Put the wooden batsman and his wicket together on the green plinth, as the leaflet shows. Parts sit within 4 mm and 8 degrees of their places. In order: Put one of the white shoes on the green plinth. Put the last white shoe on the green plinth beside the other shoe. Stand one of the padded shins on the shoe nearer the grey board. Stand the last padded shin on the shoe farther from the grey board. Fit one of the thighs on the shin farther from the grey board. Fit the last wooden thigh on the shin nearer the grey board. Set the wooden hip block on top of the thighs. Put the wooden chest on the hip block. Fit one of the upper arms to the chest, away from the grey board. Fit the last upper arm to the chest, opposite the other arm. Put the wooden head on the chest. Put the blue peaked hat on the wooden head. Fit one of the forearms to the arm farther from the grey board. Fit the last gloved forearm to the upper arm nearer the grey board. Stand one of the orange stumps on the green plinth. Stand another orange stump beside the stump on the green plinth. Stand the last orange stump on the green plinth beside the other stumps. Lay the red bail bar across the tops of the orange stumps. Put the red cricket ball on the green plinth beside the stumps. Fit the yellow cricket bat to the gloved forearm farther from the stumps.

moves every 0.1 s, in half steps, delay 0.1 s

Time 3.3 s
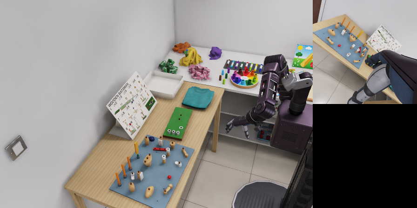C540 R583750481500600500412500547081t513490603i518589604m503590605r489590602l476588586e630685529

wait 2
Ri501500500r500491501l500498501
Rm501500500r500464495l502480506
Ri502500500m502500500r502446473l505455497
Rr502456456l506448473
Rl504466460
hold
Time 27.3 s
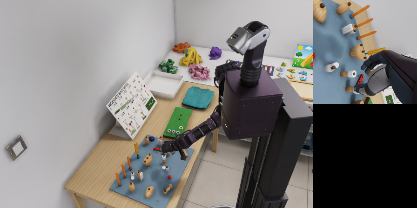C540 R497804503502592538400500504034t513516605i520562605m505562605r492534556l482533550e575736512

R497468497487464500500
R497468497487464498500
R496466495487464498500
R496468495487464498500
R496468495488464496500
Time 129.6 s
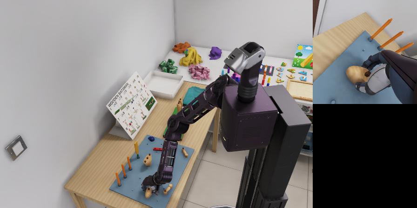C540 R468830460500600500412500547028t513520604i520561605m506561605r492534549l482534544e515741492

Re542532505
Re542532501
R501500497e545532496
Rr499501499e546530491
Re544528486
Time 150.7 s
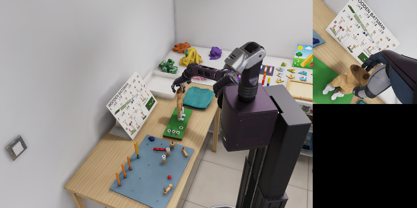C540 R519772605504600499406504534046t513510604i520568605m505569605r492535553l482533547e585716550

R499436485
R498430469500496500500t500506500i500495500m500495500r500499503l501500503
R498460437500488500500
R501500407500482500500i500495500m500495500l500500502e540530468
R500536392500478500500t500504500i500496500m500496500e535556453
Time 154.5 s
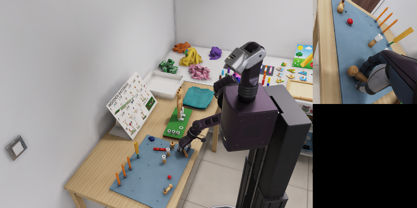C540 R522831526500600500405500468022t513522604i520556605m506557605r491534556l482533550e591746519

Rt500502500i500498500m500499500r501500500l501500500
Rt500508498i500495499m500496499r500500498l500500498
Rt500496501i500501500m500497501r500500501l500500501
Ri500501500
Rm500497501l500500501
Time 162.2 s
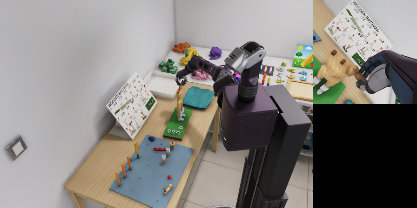C540 R524768617499600502403499524016t513523604i520553604m505550606r491536547l482535543e575714554

Rt500498501i500504501m500508500
Rr500498506l501498505
R499494496t500501500r500499503l500500503
R499478496l500500503
R496460495r500500502l500500501
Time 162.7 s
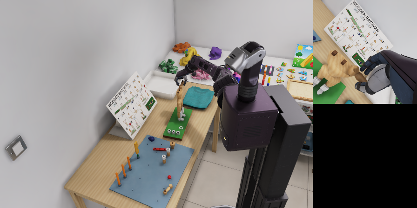C540 R524767617499600502403499524025t513520605i520558606m505559605r492534552l482534547e576713554

R478454484l500500501e515480506
R458458468t500494500i500506500m500505500
R445480440499504498500r500500502l501500501
R445500415499508498500
R453518402498510501500
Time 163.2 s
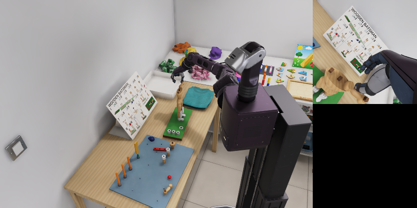C540 R516759609500600502403500526034t512516604i520563606m505563605r492534555l482534549e582712553

R458526398499510503500l500499501
R464532396499510503500
R465534396498510501500
R469536394498510501500
R472536396498508501500
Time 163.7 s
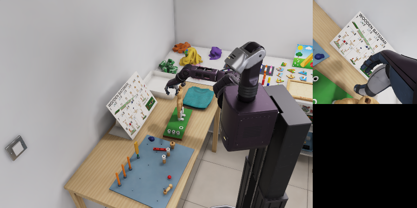C540 R506766584500600501406500534036t512515604i520564606m505563605r492534555l482533550e589719547

R474538397498508501500
R476540396500510500500
R477540398500510500500
R479542397498510501500
R481542397498510501500
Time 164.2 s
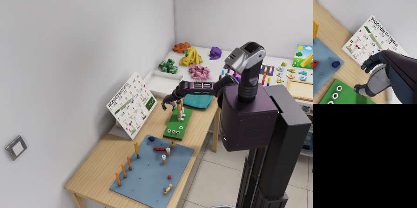C540 R500776558500600501409499542036t512515604i520564606m505563605r492534555l482532550e588733538

R481544397500510500500
R483544398500508500500
R484544396500508500500
R485544398500508500500
R487546397499510498500
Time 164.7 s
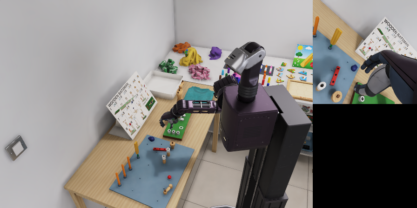C540 R496787532500600501413499550036t512515604i520564606m505563605r492534555l482532550e584748520

R490546398497510499500
R491548398498510501500
R491550398500510500500e486524433
R492548399500508500500e484516453
R496550398500508500500e482512464
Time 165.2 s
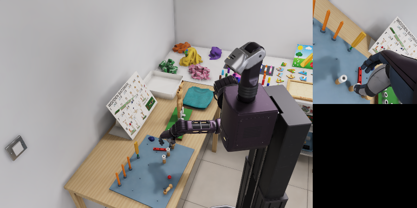C540 R494800507500600500418500557036t512515604i520564606m505563605r492534555l482532550e580756501

R498550399500510500500e485514448
R503550400500510500500e488512432
R505552399498510501500
R509550406498508501500
R512546416500508500500e491502448
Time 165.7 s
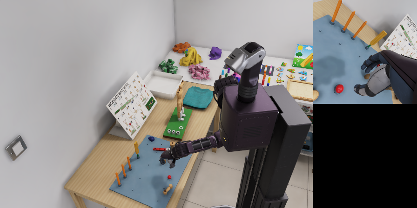C540 R494813482500600500423500564036t512515604i520564606m505563605r492534555l482532550e577758484

R515538432500506500500e488502477
R515530451e490502495
R510518473e494502502
hold
hold
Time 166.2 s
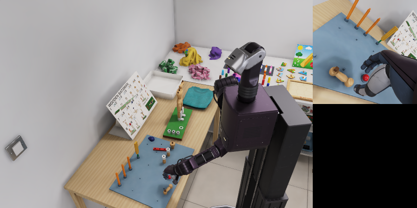C540 R498820469500600500425500566036t512515604i520564606m505563605r492534555l482532550e575759481

hold
hold
hold
R501502502
hold
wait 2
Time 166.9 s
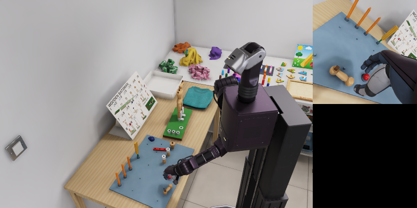C540 R498820469500600500425500566036t512515604i520564606m505563605r492534555l482532550e575759482

R499522492
R498542486500498500500
R496548489e474502504
R498540494500498500500t500505500i500495500m500495500e472502518
R500528500i500497499m500497499e477502520
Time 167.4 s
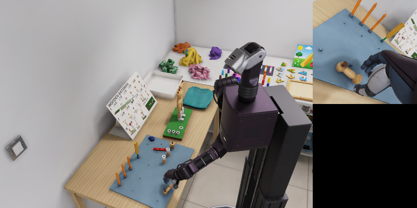C540 R498829467500600500424500565035t512515604i520563606m505563605r492534555l482532550e571759482

R499518498i500496500m500496500e484502514
Rt500506499i500497499m500497499
R499502498t501512497i499493499m500494498r500500498l501500498
Rt500503500i500498500m500498500r500501500l501500500
Rt501507499i500497500m500496500r500500498l500501498
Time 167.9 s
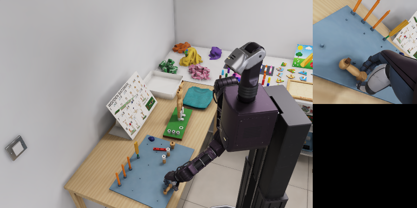C540 R497831467500600500424500565018t513526603i519556605m505556604r492534554l482533549e569759484

Rt501512496i500494498m500494498r500500498l500500498
Rt502516495i499492498m500492497
Rt501516495i499490498m500491497r500500498l501500498
Rr500500498l501501498
Rt501515495r500500498
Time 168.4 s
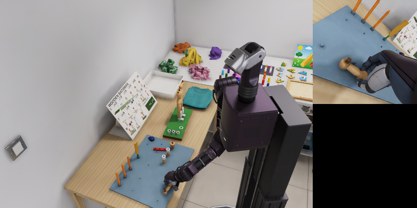C540 R497831468500600500424500565014t513528603i520555605m505554604r492534552l483533546e569759484

Rt501516494i499491497m500491497r500500498l500500498
Rr500500498l500500498
R496492499
R491478503
R480464517r500501498l500501499
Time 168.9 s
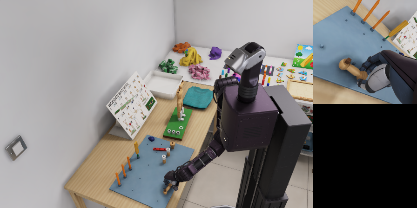C540 R497829468500600500424500565014t513528603i520554605m505554605r492534549l482534544e569759484

R473458540500498500500
R472452562500496500500
R478444579500494500500
R486440587500494500500e509488577
R494440590502492499500r499501499l500501499e511482585
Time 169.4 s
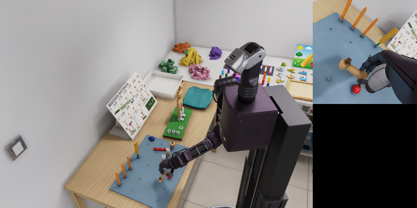C540 R491817484500600499422500563014t513528603i521554605m505554605r492535548l482534543e570758497

R498440591502492499500
R501440592500492500500
R502440590500492500500
R505442591500492500500
R509444592500494500500e516452587
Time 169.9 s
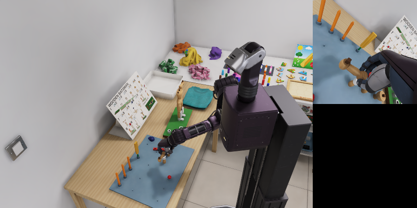C540 R491801507500600500418500557014t513528603i521554605m505554605r491535547l482535542e574750519

R511444591500494500500
R512444593500492500500
R512446593502492499500
R514446592502494499500
R516446592500494500500
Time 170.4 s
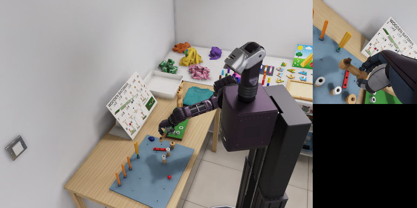C540 R494788531500600500414500552014t513528603i521554605m505554605r491535547l482535542e579735539

R518446593500492500500
R518448593500492500500
R520448592500492500500
R520448592502494499500
R522450592502494499500e526452515
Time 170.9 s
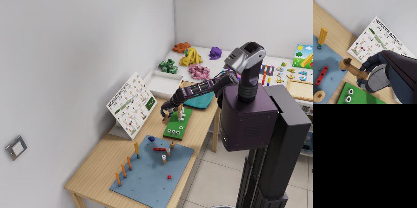C540 R499774555500600499411500546014t513528603i521554605m505554605r491535547l482535542e586714551

R523452594502492499500t503516494i498491497r500501500e527482499
R527454594500492500500e523508488
R529454596500492500500e515518487
R535460594502494499500e506520487
R537464593502492499500e499504498
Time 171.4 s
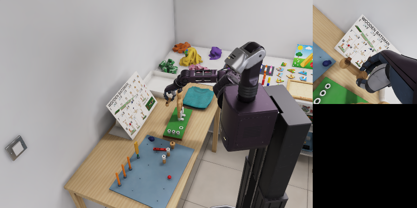C540 R506762580500600499408500540014t514527603i520554605m505553605r491536547l482535542e591714549

R540470588502492499500e494492506
R543476585502494499500e487502504
R543486572502494499500e486506502
R538496553t500516494
R528500533
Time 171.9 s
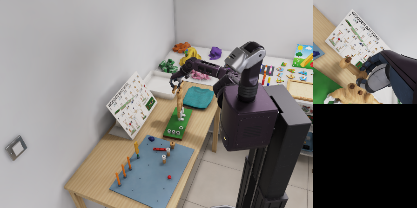C540 R516758599500600499406500535014t515527603i520554605m505553604r491536547l482535542e589715550

R513500515
hold
hold
R499500496
hold
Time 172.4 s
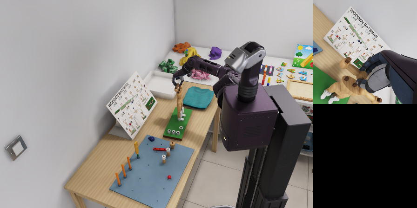C540 R518758602500600500406500535014t514527603i520554605m505553605r491536547l482535542e589714550

hold
R499498496
R498498494
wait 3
R498506486
R497516478498502501500
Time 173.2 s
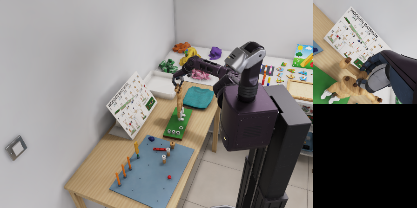C540 R518758602500600500406500535014t514527603i520554605m505553605r491536547l482535542e589715550

R498524475499504503500
R498526482499504503500
R499522490499502503500
R499514496
R499510496
